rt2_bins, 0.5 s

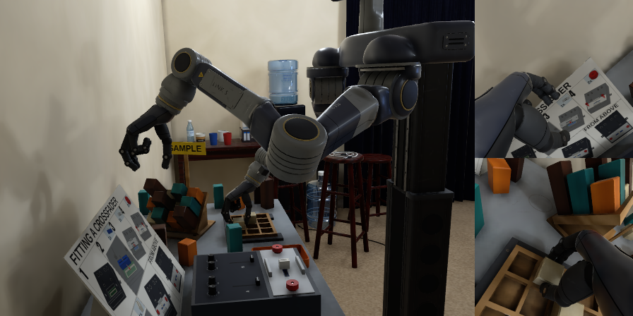R 381 -228 882, 0 21 -98, 100 -1 0, 33, tips 16 22 125, 24 70 125, 6 70 125, -10 43 56, -22 42 51. L 600 151 1182, 0 1 -100, -99 15 0, 52, tips 15 -13 124, 24 -81 125, 6 -80 125, -10 -40 67, -21 -39 59. Base. Camera 466 1042 1378, -7 -97 -21, -100 8 -4

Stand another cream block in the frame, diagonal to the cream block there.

0 128 128 128 128 128 128 115 127 116 129 128 138 129 128 138 129 128 128 131 128 128 130 128 128 128 128 128 128 117 128 128 128 128 128 128 128 128 128 128 128 128 128 128 128 128 128 128
